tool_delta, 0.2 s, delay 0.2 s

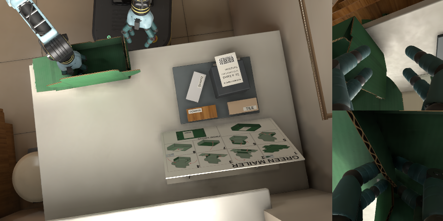R -338 1316 313, 1 100 -7, 98 1 19, 0, tips 18 -1 130, 19 13 128, -19 8 129, -19 -6 128. L -91 1214 399, -9 91 -41, 97 -1 -24, 46, tips 19 31 131, 19 -31 131, -19 -31 131, -19 31 131. Base. Camera 2134, 0 99 12, 100 0 0

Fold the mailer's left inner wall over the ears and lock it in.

R502501511499500501500t502511496i500483492m500488495r500511495 L473464517508519486500t500500500i500500500m500500501r500500500
